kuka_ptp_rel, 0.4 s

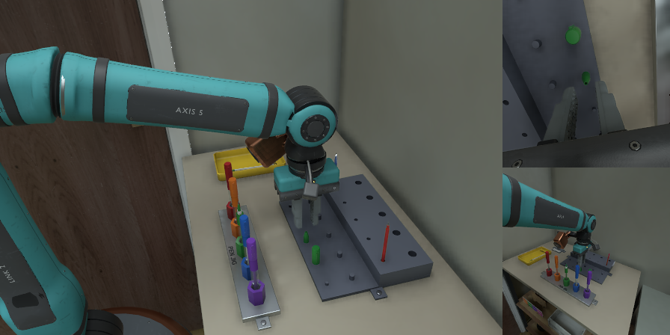R joints 0 -9 116 0 73 -90, 551 0 68, -1 0 -100, -100 1 1, 22. Camera 363 -569 597, 13 82 -56, 97 -21 -8

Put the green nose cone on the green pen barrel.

PTP_REL {A1 0.02, A2 0.06, A3 0.42, A4 0.00, A5 -0.48, A6 -0.02}
